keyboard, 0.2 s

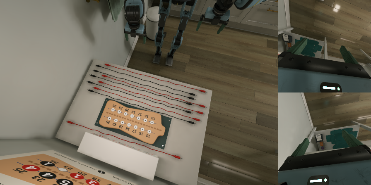R -57 742 635, 0 100 0, 97 0 -25, 110. L 379 647 612, 0 100 0, 97 0 -25, 110. Base. Camera 836, -4 94 33, 100 5 0

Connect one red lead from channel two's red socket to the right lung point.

B 1 11 0.0
